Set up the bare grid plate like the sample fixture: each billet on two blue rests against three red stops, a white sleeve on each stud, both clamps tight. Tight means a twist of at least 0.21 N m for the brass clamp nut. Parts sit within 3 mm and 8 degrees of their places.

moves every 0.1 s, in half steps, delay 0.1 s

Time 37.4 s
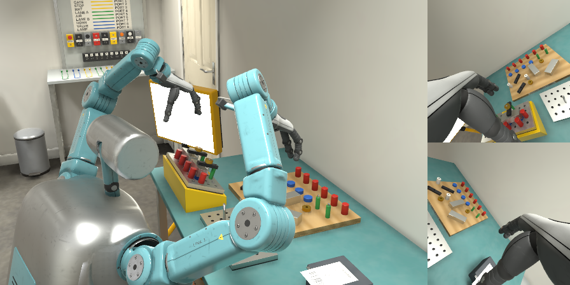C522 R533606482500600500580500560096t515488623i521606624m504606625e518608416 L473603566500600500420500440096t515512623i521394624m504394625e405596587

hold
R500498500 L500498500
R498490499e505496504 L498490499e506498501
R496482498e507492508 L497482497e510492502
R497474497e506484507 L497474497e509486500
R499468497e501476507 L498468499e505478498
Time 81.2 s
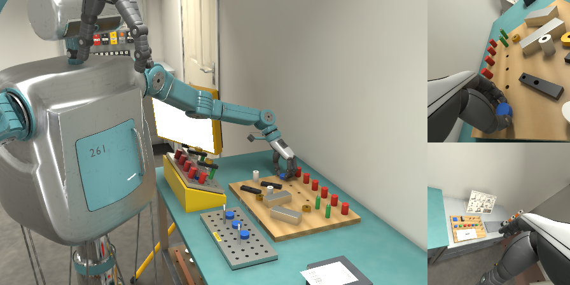C522 R463528398500600500584500445096t515488623i521606624m504606625e399536399 L563681622500600500425500566021t515472624i525437626m506434625e483610619

L485442460500512500500e468468540
L474450431500518500500
L466468412499522502500
L465482403499522502500
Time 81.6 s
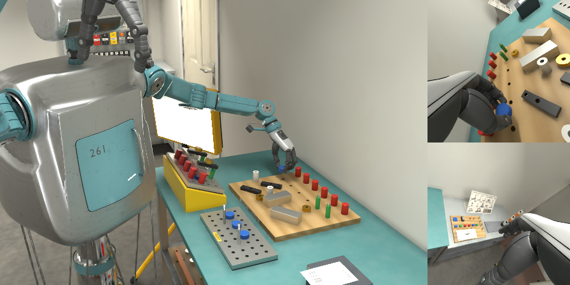C522 R463528398500600500584500445096t515488623i521606624m504606625e399536399 L559670611500600501432500573021t515472624i524437626m505435625e476604626

L465492398500522500500
L463498397498524499500
L462500399497524501500e500498500
L462502399497522501500e510494498
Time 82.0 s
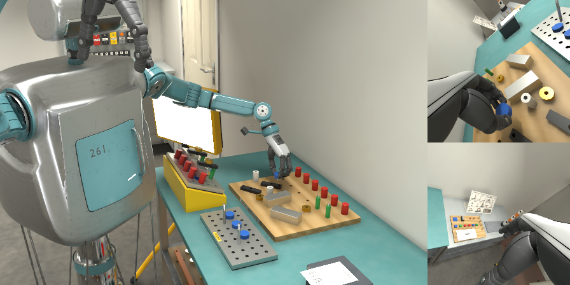C522 R463528398500600500584500445096t515488623i521606624m504606625e399536399 L551668589500600501446500584021t515472624i524437626m505435625e474604627

L462502399499522502500
L463502397500524500500
L465500398498524499500
L464500400497522501500
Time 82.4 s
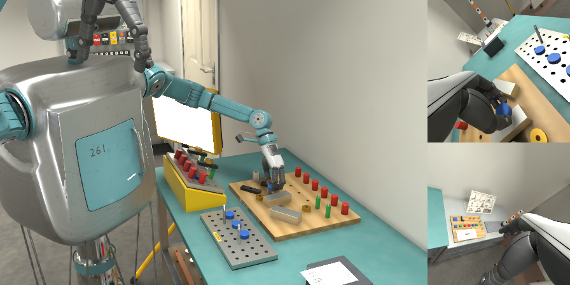C522 R463528398500600500584500445096t515488623i521606624m504606625e399536399 L543669567500600501461499592021t515472624i524437626m505435625e478604625

L464500400497522501500
L463502397498522499500
L463502397500524500500
L463500397500524500500t502474491m501511496
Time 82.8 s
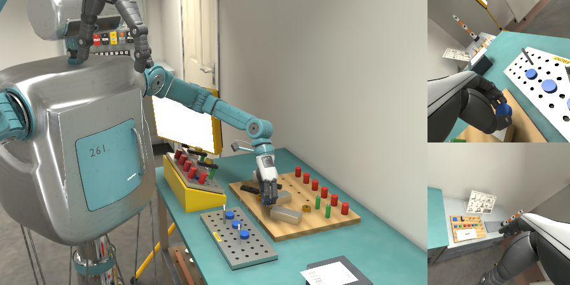C522 R463528398500600500584500445096t515488623i521606624m504606625e399536399 L535669545500600501477499597021t515472624i524437626m505435625e485609618

L462502399498522499500
L464508400498522499500
L465520403499522502500
L469532413499522502500
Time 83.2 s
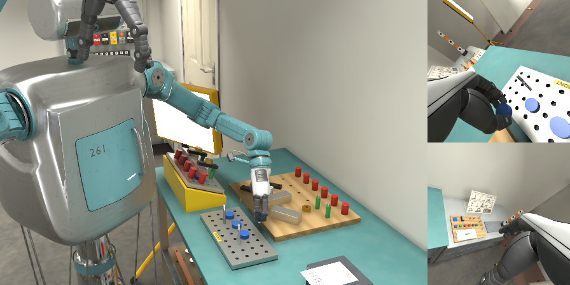C522 R463528398500600500584500445096t515488623i521606624m504606625e399536399 L528671523500600501495499600021t515472624i524437626m507434625e490621603

L479544444498516499500
L490546473498510499500
L497528492
hold
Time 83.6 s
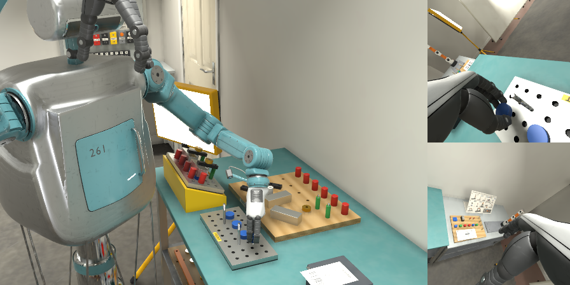C522 R463528398500600500584500445096t515488623i521606624m504606625e399536399 L524680512500600500505500600021t514472624i524437626m507434625e490626596

hold
L500500500
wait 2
L499502502
L499504502
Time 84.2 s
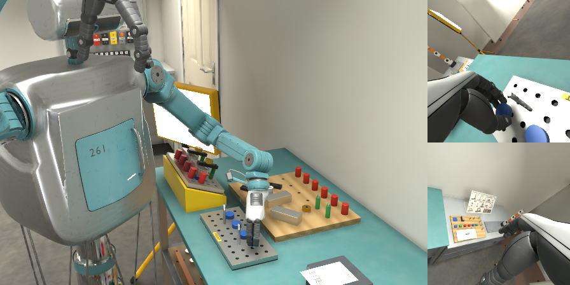C522 R463528398500600500584500445096t515488623i521606624m504606625e399536399 L524680512500600500505500600021t514472624i524437626m507434625e490626596

L499506502
L497510501
L498510499
L500510500
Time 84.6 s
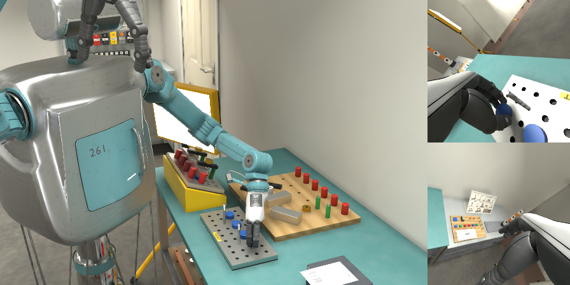C522 R463528398500600500584500445096t515488623i521606624m504606625e399536399 L524681512500600500505500600021t514472624i524437626m507434625e489626596

L500514500
L500500500
hold
hold
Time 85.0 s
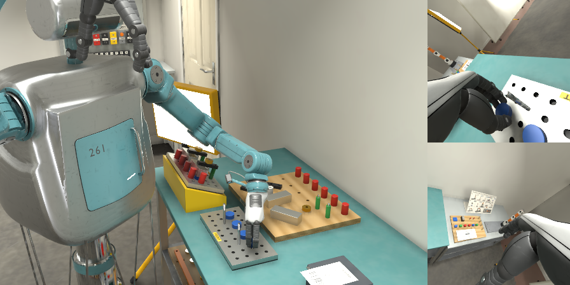C522 R462528398500600500584500445096t515488623i521606624m504606625e399536399 L524681512500600500505500600021t514472624i524437625m507434625e490626596

hold
hold
hold
hold
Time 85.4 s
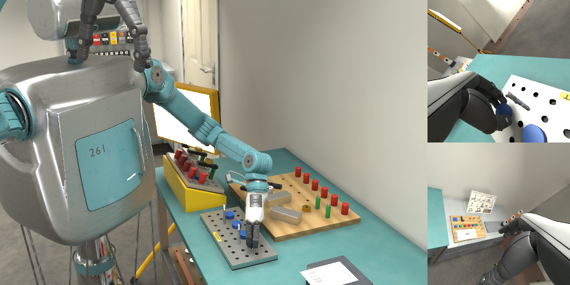C522 R462528398500600500584500445096t515488623i521606624m504606625e399536399 L524681512500600500505500600021t514472624i524437625m507434625e490626596

L500498500
hold
hold
hold
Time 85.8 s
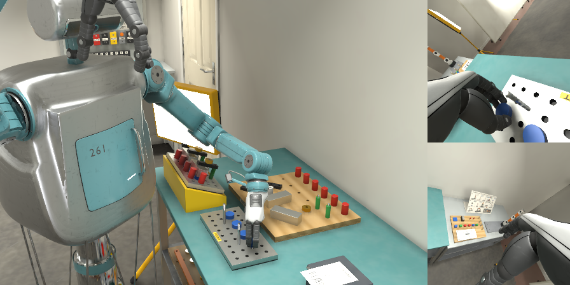C522 R463528398500600500584500445096t515488623i521606624m504606625e399536399 L524681512500600500505500600021t514472624i524437625m507434625e490626596

L500504500
L500510500
L500514500
L500500500
hold
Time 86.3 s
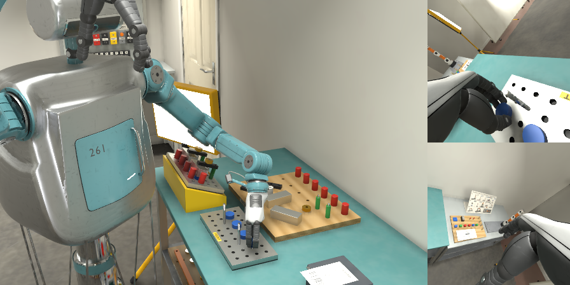C522 R462528398500600500584500445096t515488623i521606624m504606625e399536399 L523682512500600500505500600021t515472624i524437625m507435625e490626596

hold
hold
hold
hold
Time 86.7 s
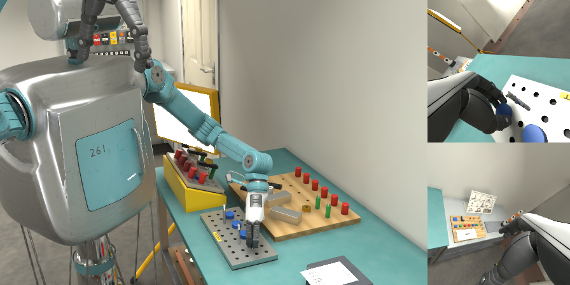C522 R462528398500600500584500445096t515488623i521606624m504606625e399536399 L523681512500600500505500600021t514472624i524437625m507434625e490626596

hold
L500500500
L500498500t504474491
hold
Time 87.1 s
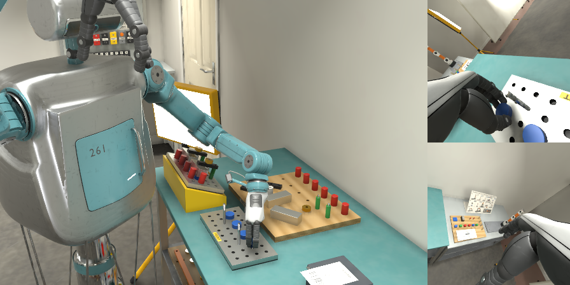C522 R463528398500600500584500445096t515488623i521606624m504606625e399536399 L524681512500600500505500600021t514472624i524437625m507434625e490626596

hold
L499502502
L499508502
L500512500
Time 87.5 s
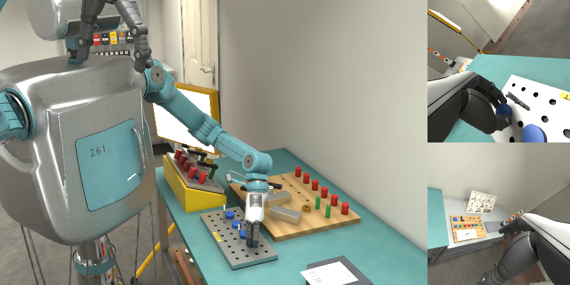C522 R463528398500600500584500445096t515488623i521606624m504606625e399536399 L523682512500600500505500600021t515472624i524437625m507434625e489626596

L500512500
L500510500
L500510500
L500508500
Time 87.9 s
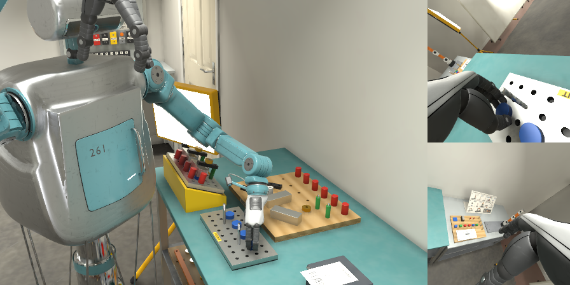C522 R463528398500600500584500445096t515488623i521606624m504606625e399536399 L523684512500600500505500600021t515472624i524437625m507434625e489627595

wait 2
L500502500t503477493i498512497m499510496
Lt501490498i499505499m500504499
Lt500501500i500499500m500499500
Lt500501500
L500500500t500501500i500498500m500498500
Lt500502500i500498500m500498500
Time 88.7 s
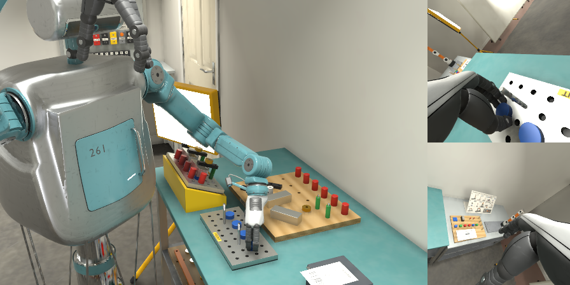C522 R463528398500600500584500445096t515488623i521606624m504606625e399536399 L523684512500600500505500600025t515474625i525435626m506433625e489627595

L500496500t500503500i500496500m500496500
L500490500t500503500
L505470502500494500500i500497500m500499500
L516454509500486500500t500500499m500501500
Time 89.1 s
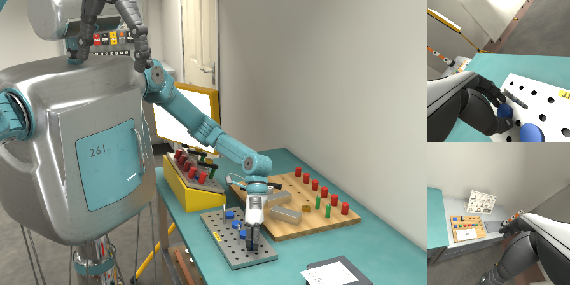C522 R463528397500600500584500445096t515488623i521606624m504606625e399536399 L524681512500600500503500600032t515477625i525431626m506429625e489626596

L536454527500474500500t500499500i499499500
L556462545500466500500
L570472554500462500500
L573482557500462500500
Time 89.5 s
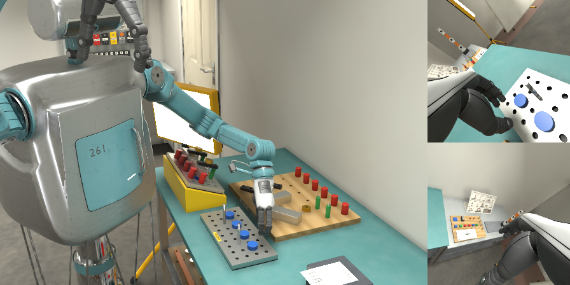C522 R463528398500600500584500445096t515488623i521606624m504606625e399536399 L535673521500600500480500598031t515476625i524430626m506430625e490621602

L575488558500462500500
L575490558500462500500
L575492558501462498500
L575492558501462498500
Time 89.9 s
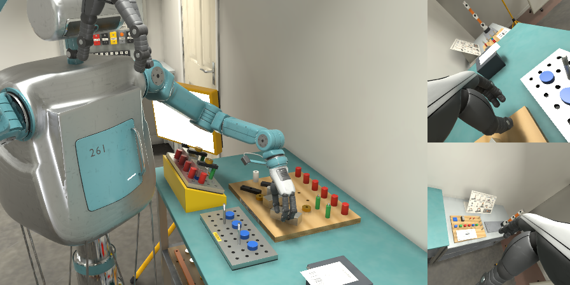C522 R463528398500600500584500445096t515488623i521606624m504606625e399536399 L551670534500600500453500588031t515476625i524430626m506430625e491618606

L575492556500460500500
L575492556500460500500
L573492557503462499500
L575492558501462498500
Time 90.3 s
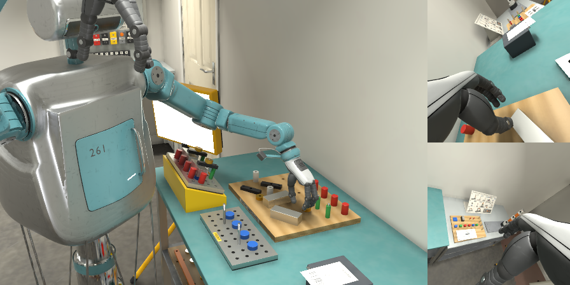C522 R463528398500600500584500445096t515488623i521606624m504606625e399536399 L567668547500600500429500571031t515476625i524430626m506430625e493616605

L575492556501462498500
L575492556501462498500
L575492556501462498500
L575496558500462500500
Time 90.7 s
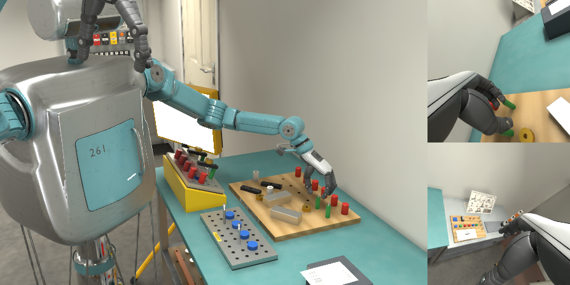C522 R463528398500600500584500445096t515488623i521606624m504606625e399536399 L584667559500600500412500548031t515476625i524430626m506430625e498615601

L574504556500462500500
L571514552503462499500
L550530536503472499500
L525538518501482498500
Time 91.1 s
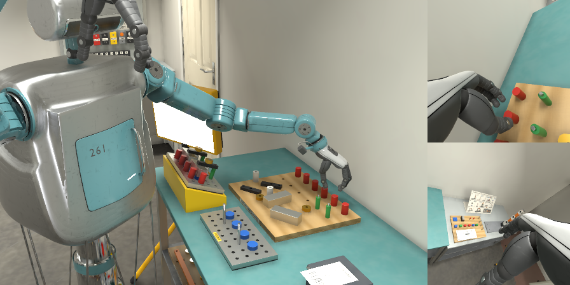C522 R463528398500600500584500445096t515488623i521606624m504606625e399536399 L598670570499600499403499523031t515476625i524430626m506430625e505613591

L510526507501490498500
L502510501
hold
hold
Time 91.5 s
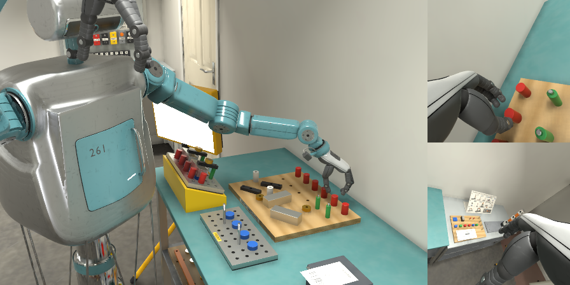C522 R463528398500600500584500445096t515488623i521606624m504606625e399536399 L599673571500600500402500519031t515476625i524430626m506430625e505614589

L500520500t500496500i500504500m500503500
L497536501t500494500i500507500m500505500
L498534499t500494500m500505500
L498520499t500494500i500507500m500505500
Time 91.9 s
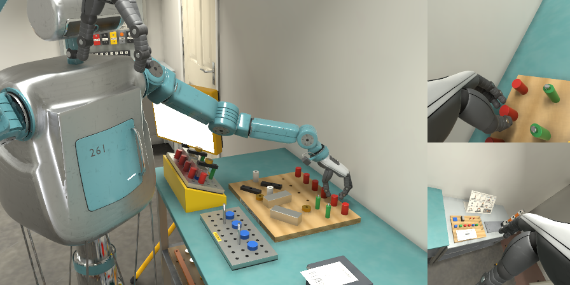C522 R463528398500600500584500445096t515488623i521606624m504606625e399536399 L598679571500600500402500519021t515471625i524436626m506434625e506615586

L500508500501500498500t500495500i500507500m500505500
L500504500t500500499i500505499m500505500
Lt500497499m500501500
Lt501487496i499507497m500504498
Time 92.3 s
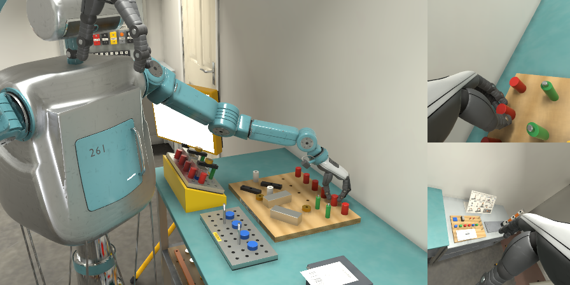C522 R462528398500600500584500445096t515488623i521606624m504606625e399536399 L598680571500600500402500519017t515471625i524440626m506438626e506615586

Lt502476492i498510496m499507496
Lt503471489i498513495m499511495
hold
L500500500t504474490i497514495
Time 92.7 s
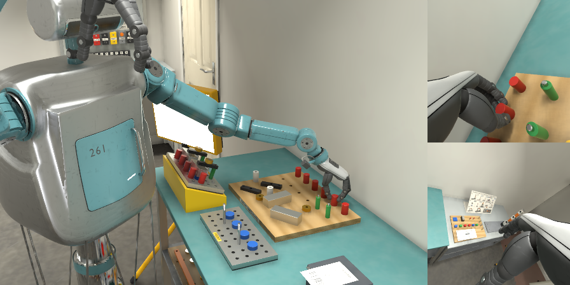C522 R462528398500600500584500445096t515488623i521606624m504606625e399536399 L598680571500600500402500519013t514468624i525440625m506439625e506615586

L500494500t503481494i497510497m500508497
L500484500t503482494m500507497
L500464500500504500500
L496446500500508500500i498511496
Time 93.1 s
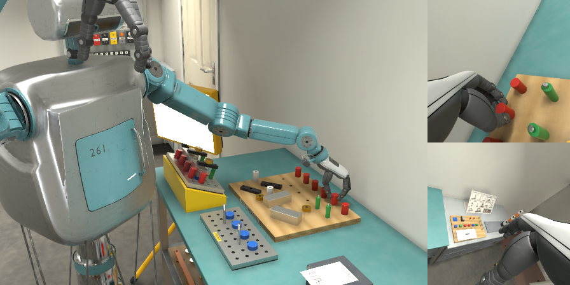C522 R463528398500600500584500445096t515488623i521606624m504606625e399536399 L598676571500600500402500520014t515468624i524439626m506438625e505615588

L475432497500518500500
L449428492500528500500
L426442488499532502500t503479493i497512496m500509496
L410462485499532502500t504477492i497514495m500510495
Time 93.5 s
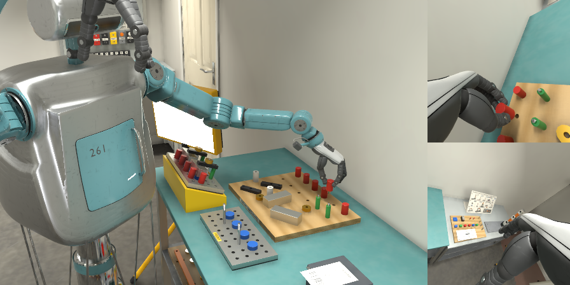C522 R463528398500600500584500445096t515488623i521606624m504606625e399536399 L589662569501600501407501537014t515468624i524439626m506438625e498612603

L400478483499532502500t504474491i497515495m500511495
L398490482499534502500
L397498484499534502500t504475490
L397504484499532502500i497515494
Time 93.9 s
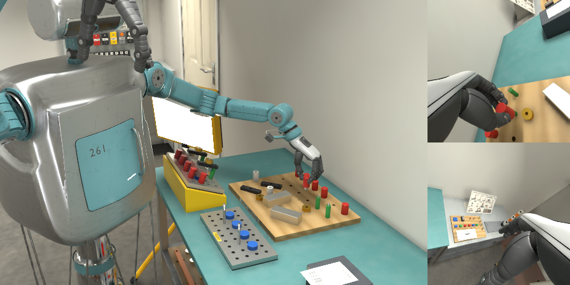C522 R463528398500600500584500445096t515488623i521606624m504606625e399536399 L567659566501600501419501558013t515468624i525439626m506438625e487607618

L397508484499532502500e447492539
L400510483499534502500e446500531
L399512485499534502500
L399512485499532502500
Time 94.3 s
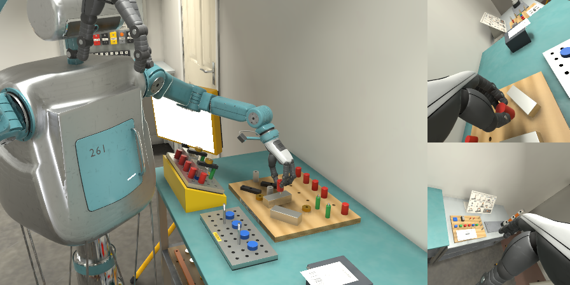C522 R463528398500600500584500445096t515488623i521606624m504606625e399536399 L545661562501600500436500577013t515468624i525440626m506438625e474606626

L399516485501532503500
L402524484501532503500
L408536484499532502500
L420546488499530502500
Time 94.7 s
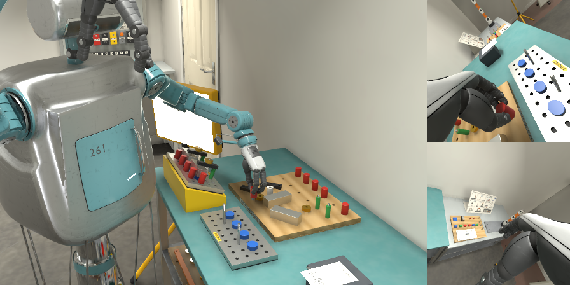C522 R463528398500600500584500445096t515488623i521606624m504606625e399536399 L524666558501600501456500590013t515468624i525440626m506438625e463607629

L448552494499524502500t504478492i497514495m499510495
L475550497500516500500t504482494i497511496m499508496
L492532498
Lm500507497
